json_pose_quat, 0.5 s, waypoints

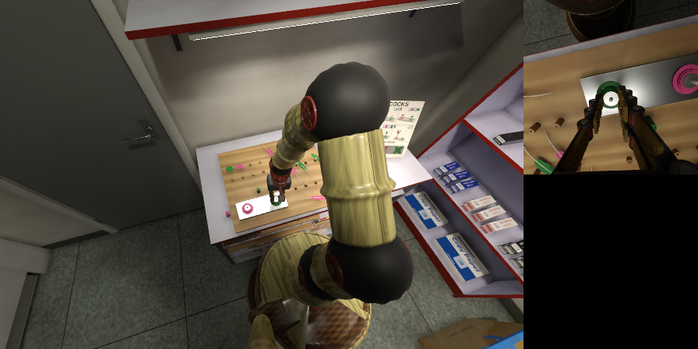R 378 -35 62, 0 0 -100, 24 97 0, 24. Camera 39 167 902, 49 -19 -85, -35 -94 0
{"arm": {"position": [0.378, -0.035, 0.062], "rotation": [0.001, -0.122, -0.993, 0.000], "gripper": 0.024}}

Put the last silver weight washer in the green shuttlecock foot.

{"arm": {"position": [0.377, -0.035, 0.056], "rotation": [0.000, -0.122, -0.993, 0.001], "gripper": 0.016}}
